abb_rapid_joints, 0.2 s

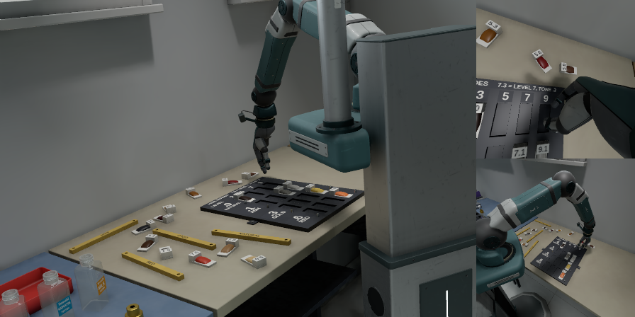R joints -6 61 82 31 12, 608 76 66, -51 7 -86, 85 -8 -51, 14, tips 15 26 124, 15 68 125, 7 43 74. Torso joints 799. Base. Camera -1019 707 582, 92 -30 -26, -34 -93 -11
MoveAbsJ [-5.7,61.0,82.2,30.6,11.5], vmax, fine, tool0;
g_MoveTo 14.4;
Set_thumb [14.7,26.1,124.2];
Set_index [15.5,67.7,125.4];
Set_middle [6.5,43.1,74.4];
Set_torso [798.9];
Set_base [0.0,0.0,0.0];

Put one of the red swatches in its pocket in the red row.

MoveAbsJ [-8.9,61.2,82.6,20.4,-4.0], vmax, fine, tool0;
g_MoveTo 14.5;
Set_thumb [15.0,26.7,124.2];
Set_index [14.5,67.5,125.3];
Set_middle [6.2,43.0,73.9];
